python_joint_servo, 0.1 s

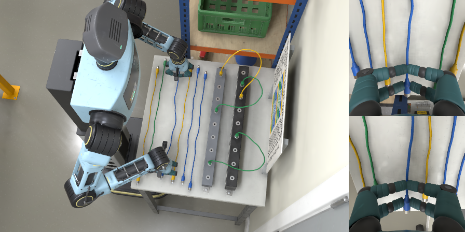R joints -30 33 -23 126 15 -82 37, 223 -197 23, 1 4 -100, 100 -3 1, 0, tips 19 -5 106, 19 5 106, -19 11 106, -19 -11 106. L joints -37 24 -8 125 16 -82 20, 228 243 20, 1 -4 -100, -100 -1 -1, 0, tips 19 5 106, 19 -5 106, -19 -10 107, -19 12 107. Torso joints 881. Base. Camera 406 -585 1849, -9 32 -94, 99 14 -4
right.servo_j([-0.532, 0.573, -0.395, 2.192, 0.269, -1.432, 0.646])
right.gripper.move(0.000)
right.move_thumb(0.019, -0.005, 0.106)
right.move_index(0.019, 0.005, 0.106)
right.move_middle(-0.019, 0.011, 0.106)
right.move_ring(-0.019, -0.011, 0.106)
left.servo_j([-0.645, 0.418, -0.134, 2.175, 0.276, -1.436, 0.344])
left.gripper.move(0.000)
left.move_thumb(0.019, 0.005, 0.106)
left.move_index(0.019, -0.005, 0.106)
left.move_middle(-0.019, -0.010, 0.107)
left.move_ring(-0.019, 0.012, 0.107)
torso.move(0.881)
base.move(0.000, 0.000, 0.000)

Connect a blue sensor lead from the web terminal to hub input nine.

right.servo_j([-0.572, 0.605, -0.263, 2.263, 0.459, -1.403, 0.619])
right.move_thumb(0.019, 0.007, 0.096)
right.move_index(0.019, -0.013, 0.089)
right.move_middle(-0.019, -0.007, 0.089)
right.move_ring(-0.019, 0.007, 0.089)
left.servo_j([-0.684, 0.385, -0.048, 2.246, 0.392, -1.406, 0.329])
left.move_thumb(0.019, -0.007, 0.096)
left.move_index(0.019, 0.013, 0.088)
left.move_middle(-0.019, 0.009, 0.088)
left.move_ring(-0.019, -0.008, 0.089)
